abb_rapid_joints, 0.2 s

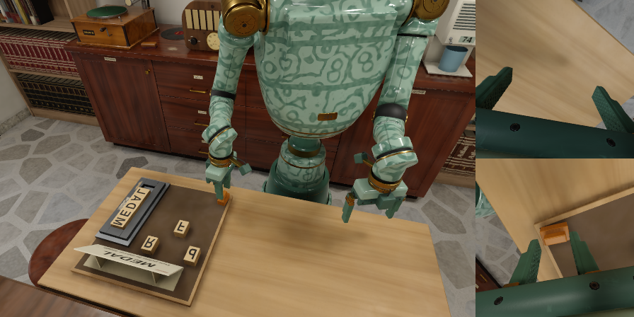R joints -20 10 12 126 146 131 -111, 235 -326 61, 1 -1 -100, 87 -50 1, 40. L joints 22 -8 -28 90 58 -143 86, 409 45 101, 0 0 -100, 0 100 0, 110. Torso joints 419. Camera 853 -335 725, -75 7 -66, 11 99 -2
T_ROB_R: MoveAbsJ [-19.5,9.7,11.6,126.1,146.1,130.7,-111.2], vmax, fine, tool0;
T_ROB_R: g_MoveTo 39.9;
T_ROB_L: MoveAbsJ [22.3,-8.0,-28.3,90.3,58.4,-143.1,86.3], vmax, fine, tool0;
T_ROB_L: g_MoveTo 110.0;
Set_torso [418.9];

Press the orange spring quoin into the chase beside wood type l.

T_ROB_R: MoveAbsJ [-19.6,7.5,12.4,123.6,146.9,126.5,-111.1], vmax, fine, tool0;
